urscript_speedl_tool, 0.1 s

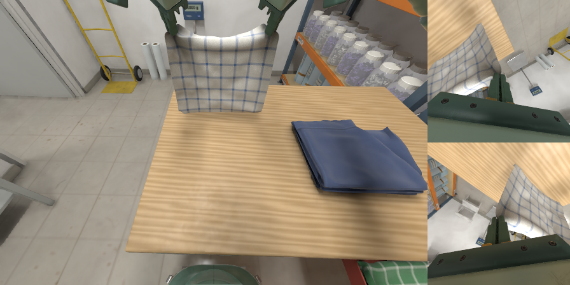R 139 132 452, 0 86 52, -68 38 -63, 2. L -102 133 457, 1 86 51, -67 -38 64, 2. Base. Head 0 52. Camera 1249, 0 79 62, 100 0 0

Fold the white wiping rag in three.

speedl(in_tool([0.018, 0.008, 0.171, 0.00, 0.00, 0.00]), a=5) # right
rq_move(251) # right
speedl(in_tool([0.020, -0.016, 0.167, 0.00, 0.00, 0.00]), a=5) # left
rq_move(250) # left
set_base([0.000, 0.000, 0.00])
set_head([0.00, 0.00])
